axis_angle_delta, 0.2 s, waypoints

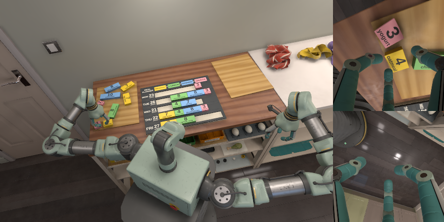R 428 -355 166, 0 0 -100, 56 -83 0, 48, tips 0 -54 147, 18 11 147, -19 10 147. L 160 556 59, 0 -1 -100, 66 75 0, 48, tips 0 54 147, 18 -10 147, -18 -11 147. Base. Camera -220 -212 1041, 50 36 -79, 48 -87 -10

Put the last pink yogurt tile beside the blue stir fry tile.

right position: 0.0 0.0 0.1; gripper: 4.8; thumb: 0.0 0.0 0.0; index: 0.0 0.0 0.0; middle: 0.0 0.0 0.0
left position: -2.5 2.7 -0.5; rotation: 0.21 0.51 0.84 0.8; gripper: 4.8; thumb: 0.0 0.0 0.0; index: 0.0 0.0 0.0; middle: -0.1 -0.1 0.0
base: 0.0 0.0 0.0
